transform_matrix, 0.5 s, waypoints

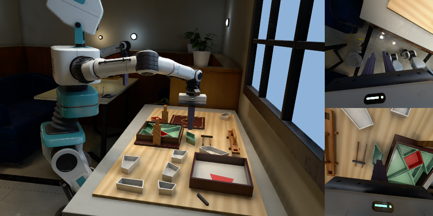R 514 -389 85, -1 0 -100, -87 49 1, 0. L 407 294 183, 1 0 -100, -5 -100 0, 28. Base. Camera -151 -1390 519, 43 86 -27, 90 -44 4
right matrix: -0.491 -0.871 -0.007 0.514 -0.871 0.491 0.004 -0.389 -0.001 0.008 -1.000 0.085; gripper: 0.000
left matrix: 0.999 -0.050 0.007 0.407 -0.050 -0.999 0.001 0.294 0.007 -0.001 -1.000 0.183; gripper: 0.028
base: 0.000 0.000 0.000

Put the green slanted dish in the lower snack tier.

right matrix: -0.528 -0.849 0.000 0.517 -0.849 0.528 0.002 -0.393 -0.001 0.001 -1.000 0.062
left matrix: 0.999 -0.050 0.006 0.407 -0.050 -0.999 0.001 0.294 0.006 -0.001 -1.000 0.183
